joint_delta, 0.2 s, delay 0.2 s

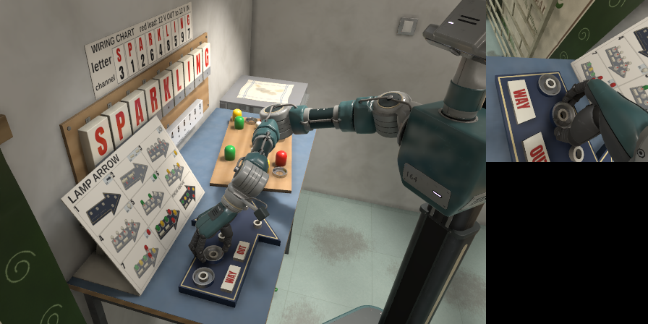R joints 62 51 -72 106 41 -68 58, 583 -171 44, 1 1 -100, 100 0 1, 47, tips 15 16 124, 24 78 126, 6 78 125, -10 43 55, -22 42 51. Torso joints 702. Base. Camera 810 443 758, -37 -75 -55, -90 43 3

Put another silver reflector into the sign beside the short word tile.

R494498498497493506502507t500496500i500504500m500503500r500500500l500500500 B500500500
